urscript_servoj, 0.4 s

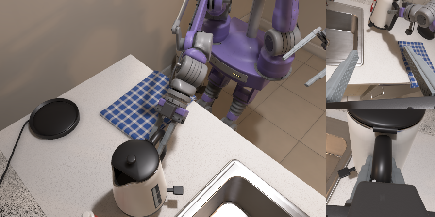R joints -32 48 82 -29 35 33, 744 224 187, 78 19 -59, 23 -97 0, 24. L joints 58 -18 82 65 75 121, 363 383 348, 83 -25 -50, -5 -92 38, 80. Torso joints 310. Camera 1009 534 870, -44 -45 -78, -72 69 0
servoj([-0.5577, 0.8380, 1.4265, -0.5138, 0.6140, 0.5804]) # right
rq_move(179) # right
servoj([1.0190, -0.3065, 1.4295, 1.1358, 1.3170, 2.1055]) # left
rq_move(0) # left
set_torso([0.310])

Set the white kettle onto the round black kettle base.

servoj([-0.4416, 0.6624, 1.5347, -0.3826, 0.5435, 0.4137]) # right
rq_move(255) # right
servoj([1.0221, -0.3098, 1.4297, 1.1362, 1.3194, 2.1038]) # left
